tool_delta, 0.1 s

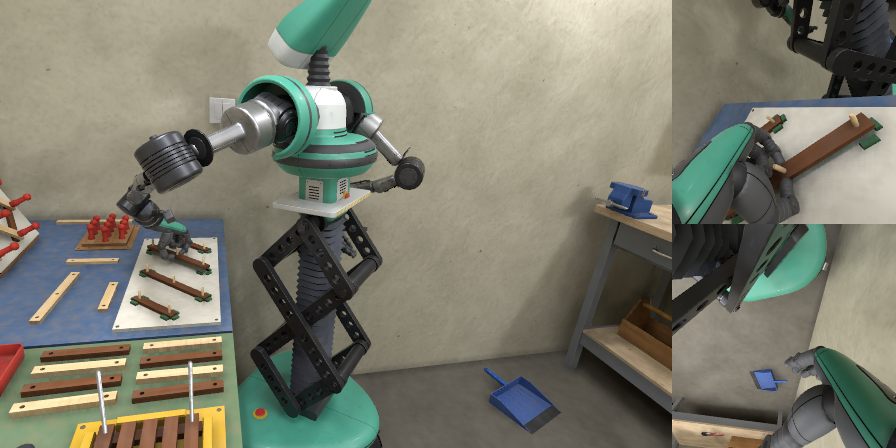R 133 575 1434, 93 28 -23, -25 95 16, 96, tips 15 -12 123, 21 106 124, 4 106 125, -13 107 122, -28 104 102. L -406 538 1105, 3 100 1, -47 2 -88, 7, tips 18 -30 106, 18 -62 108, 7 -44 67, -10 -42 60, -22 -40 54. Base. Camera 557, 3 34 94, 100 -9 0

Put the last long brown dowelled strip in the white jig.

R500500500t500500500i500500500m500500500r500500500 L500500505500500500497t500499499i501504498m500500500r500501501l501500501 B500500500
